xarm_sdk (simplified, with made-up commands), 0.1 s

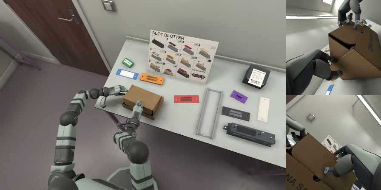R 582 22 123, 70 13 -70, 71 -8 70, 25, tips 13 14 104, 13 65 105, 5 37 59, -9 34 53. L 656 146 72, 34 -57 -75, -39 64 -66, 16, tips 12 -20 105, 12 -61 106, 6 -36 62, -8 -33 55. Base. Camera 243 -245 1184, 35 23 -91, 33 -94 -11
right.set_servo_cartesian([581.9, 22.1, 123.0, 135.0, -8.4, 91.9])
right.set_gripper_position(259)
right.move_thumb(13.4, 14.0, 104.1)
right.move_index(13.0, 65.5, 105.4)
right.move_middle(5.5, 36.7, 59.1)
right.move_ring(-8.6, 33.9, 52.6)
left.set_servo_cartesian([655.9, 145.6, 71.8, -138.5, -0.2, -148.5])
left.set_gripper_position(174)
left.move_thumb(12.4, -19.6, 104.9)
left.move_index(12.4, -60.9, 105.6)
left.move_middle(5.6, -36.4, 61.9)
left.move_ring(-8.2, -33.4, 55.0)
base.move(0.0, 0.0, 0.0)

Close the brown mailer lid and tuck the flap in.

right.set_servo_cartesian([580.5, 22.4, 113.6, 134.5, -8.3, 91.9])
right.set_gripper_position(101)
right.move_thumb(13.2, 17.4, 104.1)
right.move_index(13.5, 61.4, 105.1)
right.move_middle(5.5, 36.7, 58.7)
right.move_ring(-8.6, 34.4, 51.6)
left.set_servo_cartesian([656.1, 145.4, 62.9, -139.7, -0.6, -148.5])
left.set_gripper_position(13)
left.move_thumb(12.5, -19.6, 104.9)
left.move_index(14.3, -47.9, 103.6)
left.move_middle(5.5, -37.0, 61.2)
left.move_ring(-8.2, -33.4, 55.1)
base.move(0.0, 0.1, 0.0)
